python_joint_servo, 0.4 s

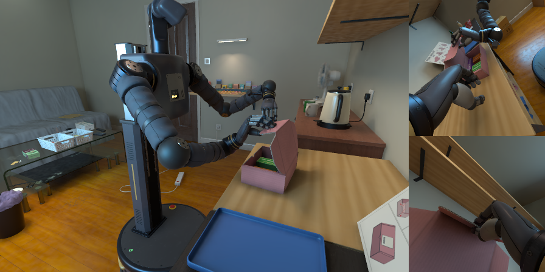R joints 51 22 -98 99 -82 -96 104, 539 -20 949, 100 -1 8, -8 1 100, 0, tips 15 38 124, 18 51 126, 4 51 124, -13 51 122, -27 50 109. L joints 25 41 -6 105 88 -93 -55, 474 241 882, 11 -16 -98, -11 98 -17, 28, tips 15 -25 124, 21 -69 125, 4 -68 125, -12 -69 121, -27 -71 109. Torso joints 620. Base. Camera 631 -800 1154, -41 86 -31, 91 43 -1
right.servo_j([0.888, 0.380, -1.711, 1.720, -1.426, -1.672, 1.807])
right.gripper.move(0.000)
right.move_thumb(0.015, 0.038, 0.124)
right.move_index(0.018, 0.051, 0.126)
right.move_middle(0.004, 0.051, 0.124)
right.move_ring(-0.013, 0.051, 0.122)
right.move_little(-0.027, 0.050, 0.109)
left.servo_j([0.438, 0.718, -0.102, 1.840, 1.545, -1.625, -0.958])
left.gripper.move(0.028)
left.move_thumb(0.015, -0.025, 0.124)
left.move_index(0.021, -0.069, 0.125)
left.move_middle(0.004, -0.068, 0.125)
left.move_ring(-0.012, -0.069, 0.121)
left.move_little(-0.027, -0.071, 0.109)
torso.move(0.620)
base.move(0.000, 0.000, 0.000)

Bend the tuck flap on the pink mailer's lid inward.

right.servo_j([0.924, 0.426, -1.627, 1.973, -1.123, -1.623, 1.611])
right.gripper.move(0.005)
right.move_thumb(0.015, 0.033, 0.124)
right.move_index(0.016, 0.057, 0.126)
right.move_middle(0.004, 0.056, 0.124)
right.move_ring(-0.013, 0.056, 0.123)
right.move_little(-0.027, 0.055, 0.109)
left.servo_j([0.441, 0.719, -0.102, 1.841, 1.546, -1.627, -0.955])
left.move_ring(-0.012, -0.068, 0.121)
torso.move(0.619)
